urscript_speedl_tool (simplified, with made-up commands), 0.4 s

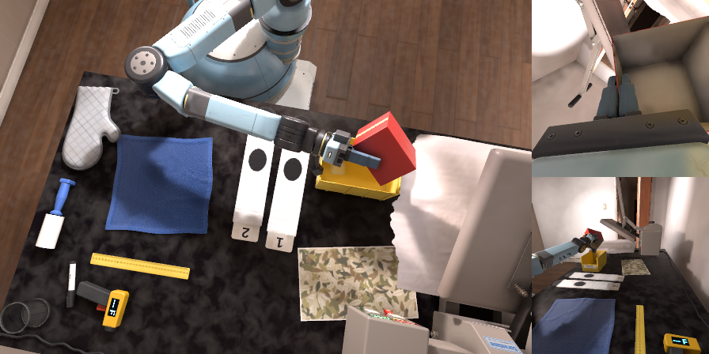R 271 831 234, 92 -13 -38, 35 71 61, 7. Camera 1106, 0 97 23, 100 0 0

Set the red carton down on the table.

speedl(in_tool([-0.055, 0.016, 0.058, -0.38, 0.24, -0.44]), a=5)
rq_move(243)
